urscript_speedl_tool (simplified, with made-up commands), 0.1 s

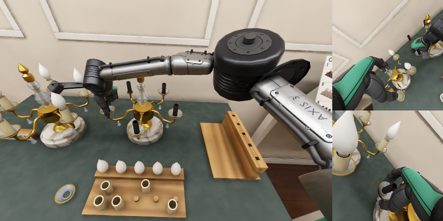R -224 351 410, 1 100 2, -36 -2 93, 54, tips 15 12 124, 24 82 126, 6 82 126, -10 43 56, -22 42 51. L -415 106 279, 0 100 -1, -16 -1 -99, 68, tips 15 -6 124, 24 -88 126, 6 -88 126, -10 -40 66, -21 -39 59. Base. Head -14 32. Camera 519, 2 65 76, 100 -4 0

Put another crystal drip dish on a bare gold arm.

right: speedl(in_tool([0.001, -0.002, -0.099, 0.00, 0.00, 0.00]), a=5)
right: rq_move(97)
right: set_thumb([-0.003, -0.013, 0.000])
right: set_index([0.000, 0.014, 0.007])
right: set_middle([0.000, 0.021, -0.001])
right: set_ring([0.000, 0.000, 0.000])
right: set_little([0.000, 0.000, 0.000])
left: speedl(in_tool([0.089, 0.058, 0.258, -0.02, -0.04, 1.04]), a=5)
left: rq_move(68)
left: set_thumb([0.000, 0.000, 0.000])
left: set_index([0.000, 0.000, 0.000])
left: set_middle([0.000, 0.000, 0.000])
left: set_ring([0.000, 0.000, 0.000])
left: set_little([0.000, 0.000, 0.000])
set_base([0.000, 0.000, 0.00])
set_head([0.00, 0.00])
